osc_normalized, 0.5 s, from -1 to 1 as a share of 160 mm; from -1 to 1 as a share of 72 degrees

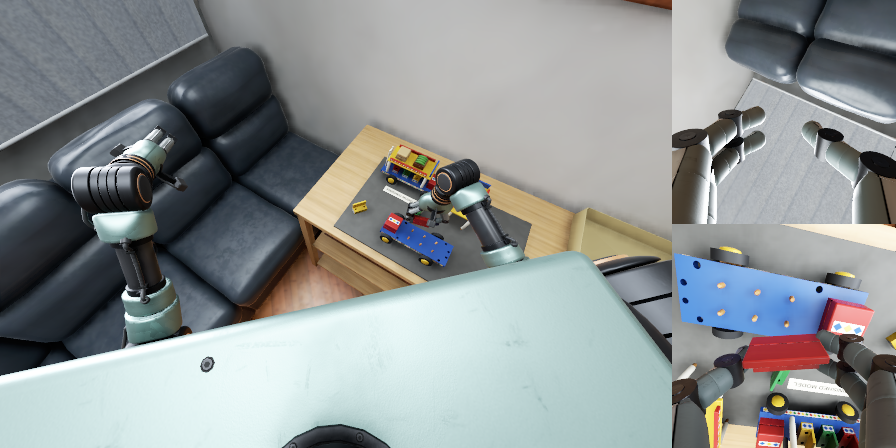R 399 -365 915, 5 -2 -100, 52 86 1, 49, tips 0 -32 145, 12 34 147, -12 34 146. L 592 312 1183, 89 17 -43, -37 82 -44, 31, tips 0 24 145, 12 -24 147, -12 -23 146. Base. Camera 115 -14 1563, 45 -9 -89, -21 -98 0

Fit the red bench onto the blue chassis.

[-0.249, -0.198, -0.147, -0.016, 0.019, 0.603, 0.46, 0.000, 0.000, 0.000, 0.000, 0.000, 0.000, 0.000, 0.000, 0.000, 0.000, 0.000, 0.000, 0.000, 0.000, 0.000, 0.52, 0.000, 0.000, 0.000, 0.000, 0.000, 0.000, 0.000, 0.000, 0.000, 0.000, 0.000, 0.000]
